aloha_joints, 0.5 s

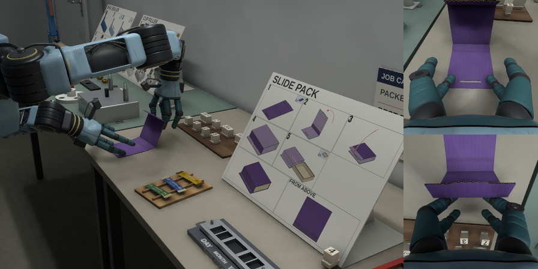R joints 101 35 -116 69 -67 81 143, 545 -233 838, -15 7 -99, 42 91 0, 40, tips 19 -29 131, 19 28 132, -19 29 131, -19 -29 131. L joints 32 0 -81 105 -20 -80 153, 400 -167 809, 78 -35 -53, -41 -91 0, 112, tips 19 66 131, 19 -66 131, -19 -39 132, -19 39 132. Torso joints 601. Base. Camera -555 -1027 1337, 80 48 -37, 51 -86 0
[0.553, -0.005, -1.422, 1.825, -0.341, -1.403, 2.666, 1.00, 0.019, 0.066, 0.131, 0.019, -0.066, 0.131, -0.019, -0.039, 0.132, -0.019, 0.039, 0.132, 1.763, 0.613, -2.018, 1.206, -1.161, 1.414, 2.498, 0.36, 0.019, -0.029, 0.131, 0.019, 0.028, 0.132, -0.019, 0.029, 0.131, -0.019, -0.029, 0.131, 0.601, 0.000, 0.000, 0.000]

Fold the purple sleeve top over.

[0.551, -0.004, -1.422, 1.802, -0.338, -1.385, 2.675, 1.00, 0.019, 0.066, 0.131, 0.019, -0.066, 0.131, -0.019, -0.037, 0.132, -0.019, 0.040, 0.132, 1.794, 0.701, -2.079, 1.498, -1.290, 1.261, 2.697, 0.36, 0.017, -0.027, 0.131, 0.019, 0.028, 0.131, -0.019, 0.029, 0.131, -0.019, -0.029, 0.131, 0.601, 0.000, 0.000, 0.000]
